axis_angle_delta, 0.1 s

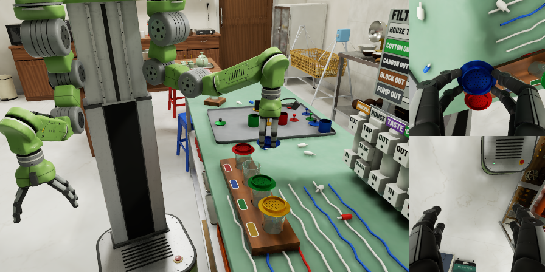R 358 -287 58, 0 0 -100, 0 100 0, 126, tips 18 -74 147, 18 74 147, -18 74 147, -18 -74 147. L 415 411 140, -1 1 -100, 79 -61 -1, 53, tips 19 34 146, 18 -35 146, -18 -35 146, -18 36 146. Base. Camera 1167 -124 579, -84 34 -42, 39 92 -4

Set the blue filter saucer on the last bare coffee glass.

right position: 0.0 0.0 0.0; rotation: 0.88 -0.48 0.01 0.1
left position: 3.1 -4.7 0.5; rotation: -0.07 -0.05 -1.00 8.0; gripper: 3.8; thumb: 0.0 -1.2 -0.3; index: 0.0 1.8 -0.4; middle: 0.0 1.9 -0.4; ring: 0.0 -2.0 -0.4
